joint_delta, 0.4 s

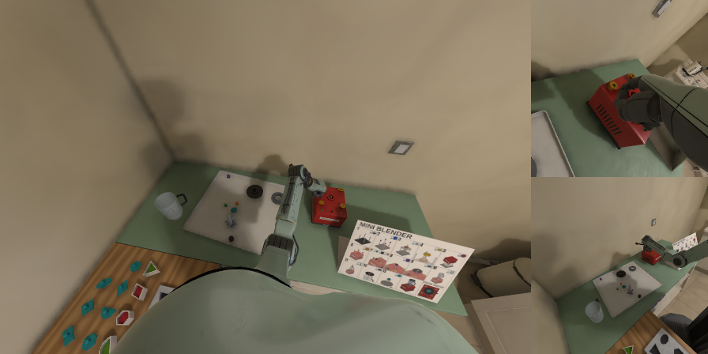R joints 45 29 70 -32 -81 61, 470 -533 146, 0 0 -100, -28 -96 0, 0, tips 42 93 114, 37 132 145, 7 48 77, -13 45 71. Torso joints 826. Base. Head -29 49. Camera 98 -38 952, 57 -31 -76, -48 -88 0

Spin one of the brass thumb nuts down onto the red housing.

R475516471491498528500t500500500i500500500m500500500r500500500 B500500500
